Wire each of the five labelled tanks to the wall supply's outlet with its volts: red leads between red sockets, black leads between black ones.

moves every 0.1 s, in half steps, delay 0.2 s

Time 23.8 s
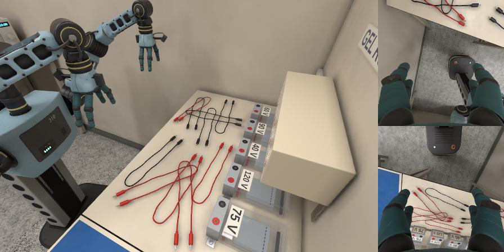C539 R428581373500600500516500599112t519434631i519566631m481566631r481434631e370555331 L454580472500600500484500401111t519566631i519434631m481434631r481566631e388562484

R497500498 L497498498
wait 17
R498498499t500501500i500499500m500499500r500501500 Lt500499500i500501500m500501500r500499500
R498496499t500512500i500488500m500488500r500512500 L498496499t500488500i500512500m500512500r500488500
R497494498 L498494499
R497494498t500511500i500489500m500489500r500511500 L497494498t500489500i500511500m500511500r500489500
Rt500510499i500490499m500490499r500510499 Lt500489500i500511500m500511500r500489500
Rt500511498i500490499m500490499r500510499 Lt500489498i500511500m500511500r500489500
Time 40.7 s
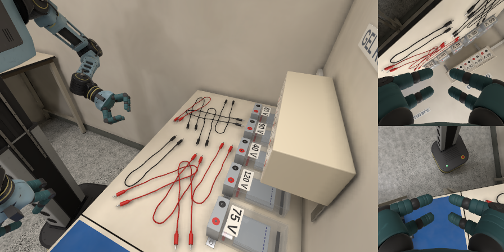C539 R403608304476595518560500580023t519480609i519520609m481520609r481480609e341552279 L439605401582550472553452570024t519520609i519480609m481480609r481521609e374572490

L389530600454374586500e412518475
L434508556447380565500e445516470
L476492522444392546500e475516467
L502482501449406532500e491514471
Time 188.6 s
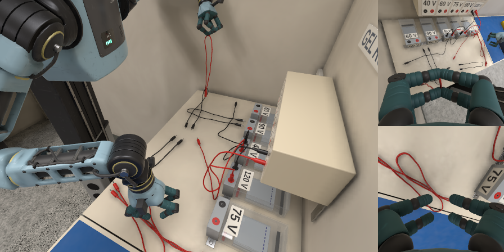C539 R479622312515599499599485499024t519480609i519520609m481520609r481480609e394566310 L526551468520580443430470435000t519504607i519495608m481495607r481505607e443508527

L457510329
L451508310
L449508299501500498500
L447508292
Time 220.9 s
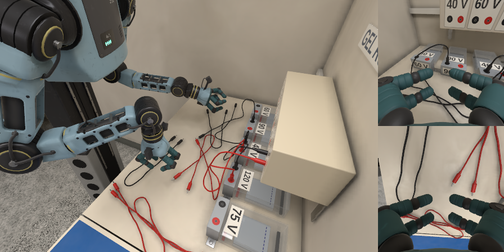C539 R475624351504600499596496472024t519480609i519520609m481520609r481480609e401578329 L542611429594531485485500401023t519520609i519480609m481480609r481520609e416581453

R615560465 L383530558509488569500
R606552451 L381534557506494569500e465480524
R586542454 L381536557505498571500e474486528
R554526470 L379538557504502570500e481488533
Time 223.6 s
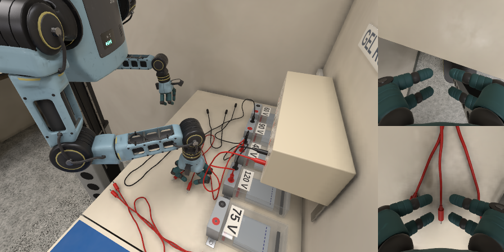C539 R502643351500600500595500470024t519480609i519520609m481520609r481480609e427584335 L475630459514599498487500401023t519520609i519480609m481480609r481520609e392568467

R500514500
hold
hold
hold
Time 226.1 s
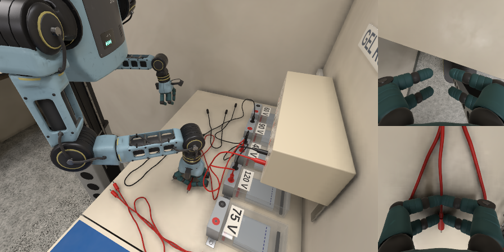C539 R502647351500600500595500470000t519496607i519506606m481510606r481490606e428585335 L475630459514599498487500401023t519520609i519480609m481480609r481520609e392568467

R404442546t500514487m500479479
R401432547
R423422538
R477418511
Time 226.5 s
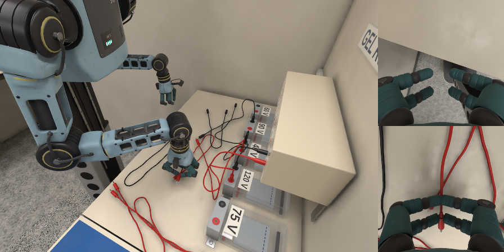C539 R493639355500600500595500470000t519496607i519505607m481510606r481490606e419584335 L476630459513599498487500401023t519520609i519480609m481480609r481520609e392568467

R522426487
R537450480
hold
L501500498
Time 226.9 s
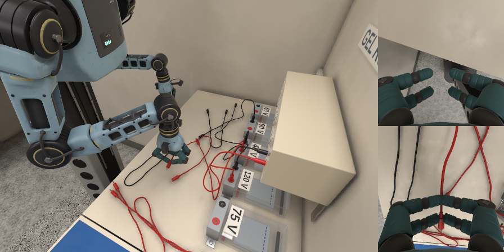C539 R485626359501600500595499470000t519496607i519505607m481510606r481490607e413583336 L475630459514599498487500401023t519520609i519480609m481480609r481520609e392568467

hold
hold
hold
B501503499
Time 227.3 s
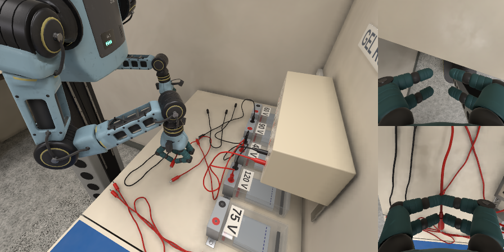C539 R488623357500600500595500470000t519496607i519505607m481510606r481490607e417584336 L475630459514599498487500401023t519520609i519480609m481480609r481520609e392568467

B503511495
B507523488
B511536482
B515546477
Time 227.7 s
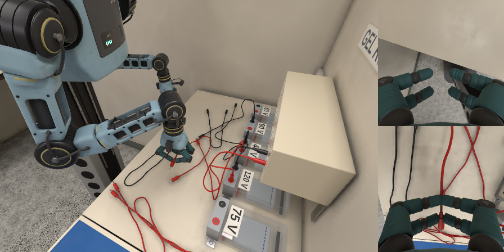C539 R489623358500600501595500469000t519496607i519505607m481510606r481490607e417584338 L477630460514599498486500401023t519520609i519480609m481480609r481520609e393568469

B517554474
B519558471
B520560470
B520559471
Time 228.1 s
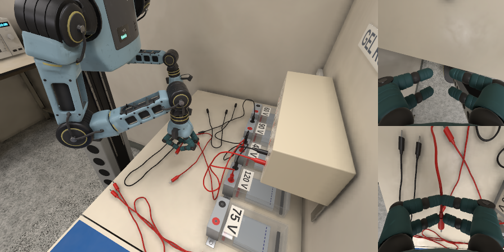C539 R494623374500600500593500462000t519496607i519505607m481510606r481490607e420584355 L489630476513599497479500402023t519520609i519480609m481480609r481520609e404568487

B518555473
B515549476
B512540480
B509529486
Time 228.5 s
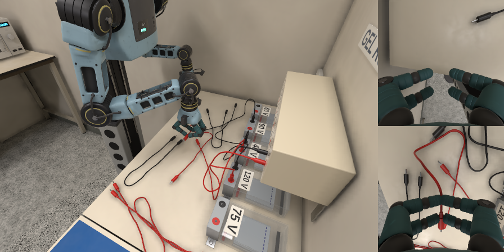C539 R501623391500600500589500455000t519496607i519505607m481510606r481490607e426584378 L505630493513599495471499404023t519520609i519480609m481480609r481520609e422568511

B505516492
hold
hold
hold
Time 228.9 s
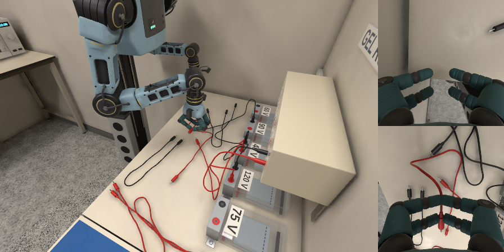C539 R505623398500600500588500452000t519496607i519505607m481510606r481490607e430584390 L512631500513599495468499405023t519520609i519480609m481480609r481520609e431568523

hold
hold
hold
hold
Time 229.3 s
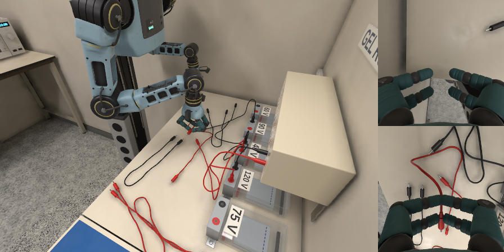C539 R504623397500600500588500452000t519496607i519505607m481510606r481490607e430584390 L511630499513599495468500405023t519520609i519480609m481480609r481520609e431568523

hold
L498498499
hold
hold
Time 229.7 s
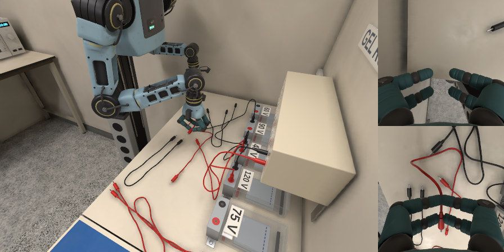C539 R505623397500600500588500452000t519496607i519505607m481510606r481490607e430584390 L511630499513599495468500405023t519520609i519480609m481480609r481520609e431568523

hold
B498499504
B490497518
B478494536
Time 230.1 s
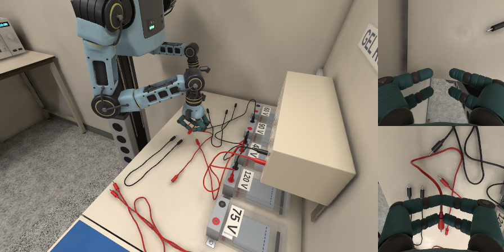C539 R505623397500600500588500452000t519496607i519505607m481510606r481490607e430584390 L511630500513599495468500405023t519520609i519480609m481480609r481520609e431568523

B469491551
B466490556
B470491551
B479494535
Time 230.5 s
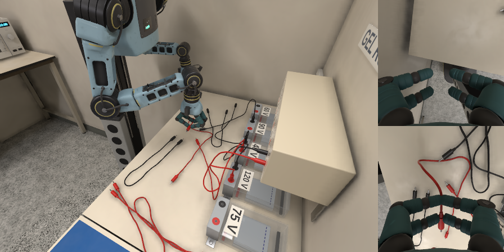C539 R501623404500600500592500462000t519496607i519505607m481510606r481490607e428584389 L497630507513599497479499402023t519520609i519480609m481480609r481520609e417568522

B491498516
hold
hold
hold
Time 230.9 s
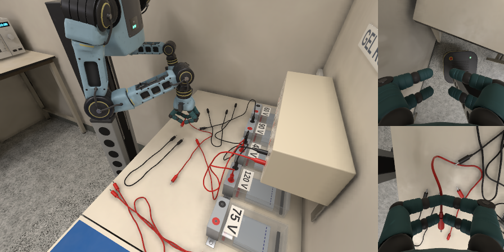C539 R496623409500600500595500470000t519496607i519505607m481510606r481490607e426584388 L483630511514599498487500401023t519520609i519480609m481480609r481520609e401568519

hold
hold
hold
hold
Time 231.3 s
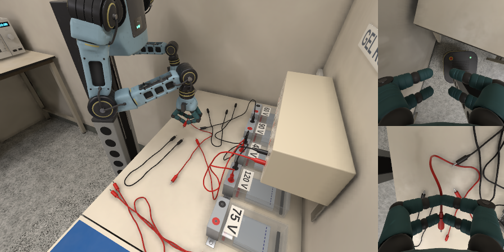C539 R498623409500600500595500470000t519496607i519505607m481510606r481490607e426584388 L485630511514599498487500401023t519520609i519480609m481480609r481520609e401568519

hold
hold
hold
hold
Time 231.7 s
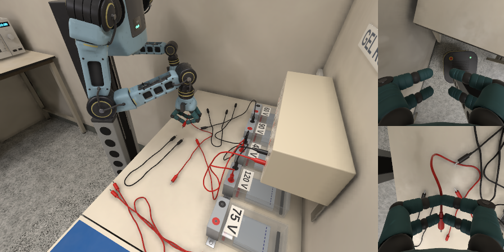C539 R498623409500600500595500470000t519496607i519505607m481510606r481490607e426584388 L485630511514599498487500401023t519520609i519480609m481480609r481520609e401568519

hold
hold
hold
hold
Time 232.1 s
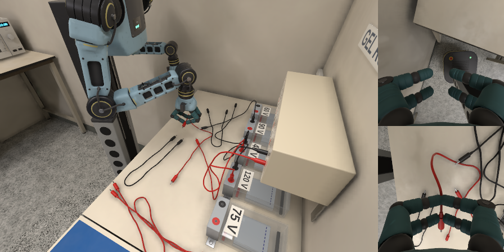C539 R497623409500600500595500470000t519496607i519505607m481510606r481490607e426584388 L484630511514599498487500401023t519520609i519480609m481480609r481520609e401568519

hold
B503499500
B512494500
B525489501
B533485502
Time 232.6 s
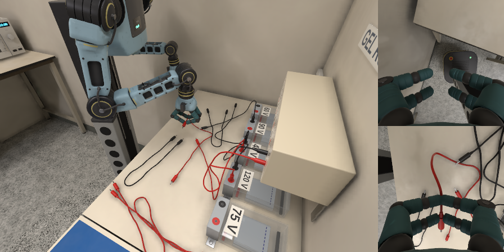C539 R498623409500600500595500470000t519496607i519505607m481510606r481490607e426584388 L485630511514599498487500401023t519520609i519480609m481480609r481520609e402568519

B531487501
B518492500
hold
hold
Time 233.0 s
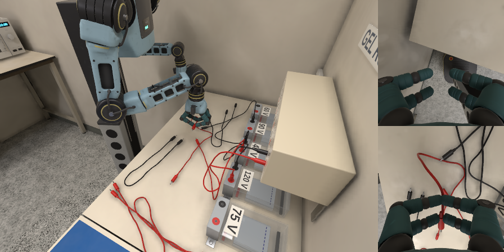C539 R509623403500600500595500470000t519496607i519505607m481510606r481490607e438584382 L496630505513599498487500401023t519520609i519480609m481480609r481520609e413568513

hold
hold
hold
hold
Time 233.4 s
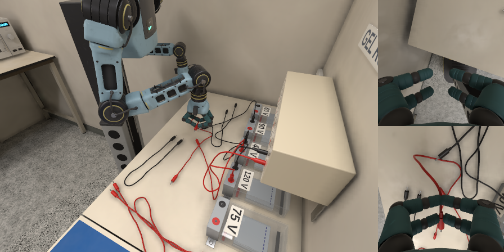C539 R509622403500600500595500470000t519496607i519505607m481510606r481490607e438584381 L495630505514599498487500401023t519520609i519480609m481480609r481520609e413567512

hold
hold
hold
hold
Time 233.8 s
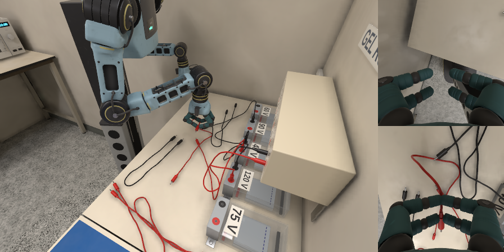C539 R511623403500600500595501470000t519496607i519505607m481510606r481490607e439584382 L497630504513599498487500401023t519520609i519480609m481480609r481520609e414568512

hold
R503500500500498500500
R506494509502484497500
R510486520504466491500
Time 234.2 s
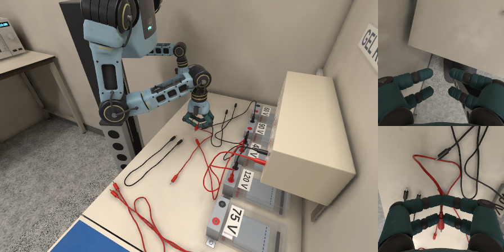C539 R510623403500600500595500470000t519496607i519505607m481510606r481490607e438584382 L497630505514599498487500401023t519520609i519480609m481480609r481520609e414568512

R511480528507444488500
R511478528506428485500
R508480526505416484500
R507482520505414484500
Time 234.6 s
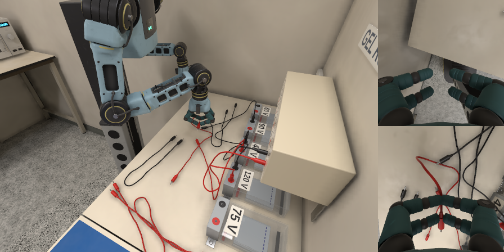C539 R511621406504600502599497486000t519496607i519505607m481510606r481490607e440584379 L497630505514599498487500401023t519520609i519480609m481480609r481520609e414568512

R511484518508414476500
R518482516514422468500
R533480519527442453500
R545478523542464446500
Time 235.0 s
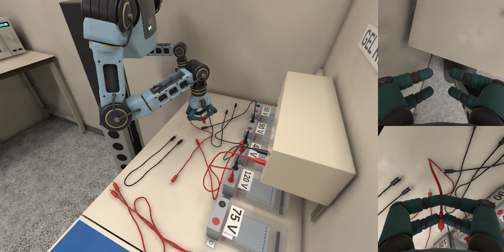C539 R513618410511599509593486535000t519496607i519505607m481510606r481490606e442582370 L497630505514599498487500401023t519520609i519480609m481480609r481520609e414568512

R557476527554490440500
R561474528560510442500
R563472529563528445500
R564472527564540450500
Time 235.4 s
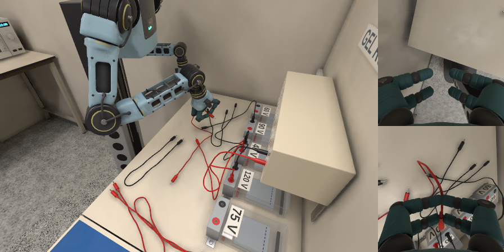C539 R519615414529591530574459553000t519496607i519505607m481510606r481490606e436578361 L497630505514599498487500401023t519520609i519480609m481480609r481520609e414568512

R563472522565548456500
R563472516563552462500
R562472511564556470500
R560472507565558476500i500479477
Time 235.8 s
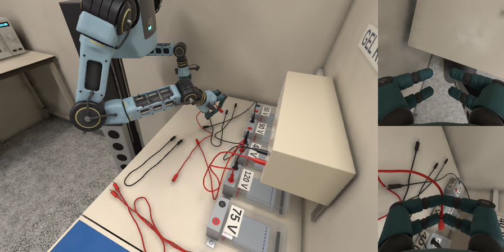C539 R532609420563557552559421516000t519496607i519505607m481510606r481490606e426577366 L497630505514599498487500401023t519520609i519480609m481480609r481520609e414568512

R557474500569558481500
R555474496571558485500
R553478489573558489500
R553480482574556490500
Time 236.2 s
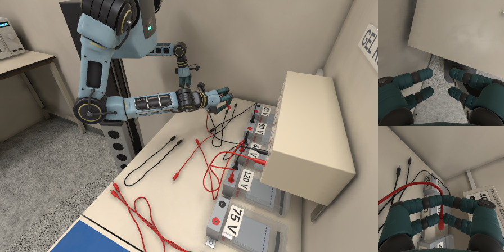C539 R543603422586527544543416468000t519496607i519505607m481510606r481490606e423579378 L497630505514599498487500401023t519520609i519480609m481480609r481520609e414568512

R549486474574554490500
R548492466574552490500
R547498460576550491500
R546508457578548492500
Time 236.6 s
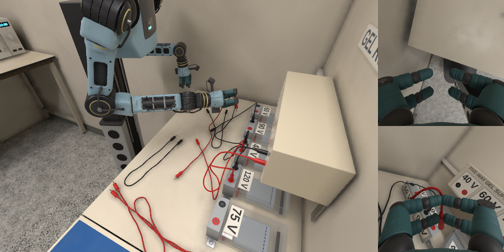C539 R553599419598507521521437425000t519496607i519505607m481510606r481490606e427581388 L497630505514599498487500401023t519520609i519480609m481480609r481520609e414568512

R550522455575542496500
R553538455570534496500
R549552464551522498500
R541558475532512501500
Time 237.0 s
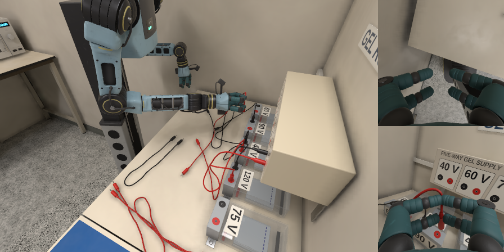C539 R561600411600499494494476403000t519496607i519505607m481510606r481490606e435583394 L497630505514599498487500401023t519520609i519480609m481480609r481520609e414568512

R525542486
R510522493506502502500
hold
hold
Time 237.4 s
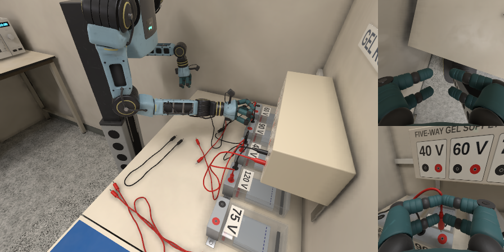C539 R569608406599501484484499401000t519496607i519505607m481510606r481490607e445584393 L497630505514599498487500401023t519520609i519480609m481480609r481520609e414568512

hold
hold
R501514498
R501526496
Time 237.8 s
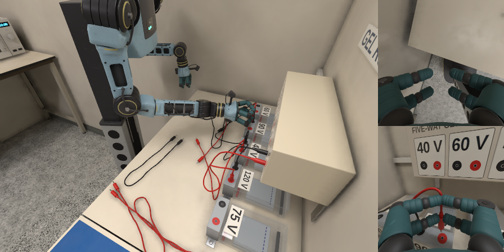C539 R569609406599502484484500401000t519496607i519505607m481510606r481490606e445584393 L497630505514599498487500401023t519520609i519480609m481480609r481520609e414568512

R501534496
R500532497
R500526497
R498518499
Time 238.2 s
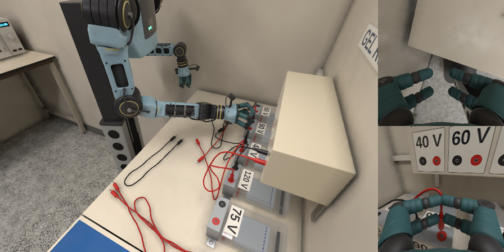C539 R569612405599502484484500401000t519496607i519505607m481510606r481490606e447585392 L497630505514599498487500401023t519520609i519480609m481480609r481520609e414568512

R498510499
hold
hold
R500504500
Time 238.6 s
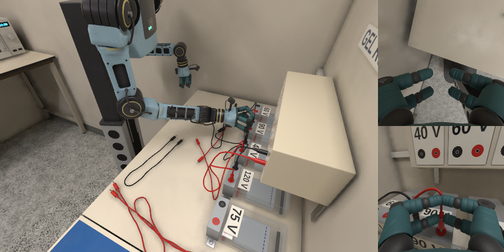C539 R569616405599501484484500401000t519496607i519505607m481510606r481490606e449585391 L497630505514599498487500401023t519520609i519480609m481480609r481520609e414568512

hold
hold
R500512500
R501520498
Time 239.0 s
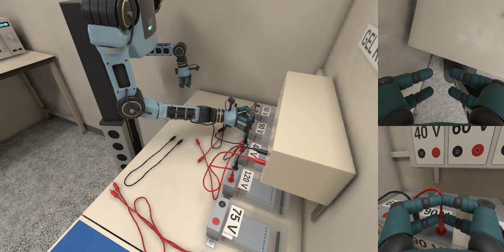C539 R569616405599502484484500401000t519496607i519505607m481510606r481490606e449585391 L497630505514599498487500401023t519520609i519480609m481480609r481520609e414568512

R501528498
R501528498
hold
R501520498
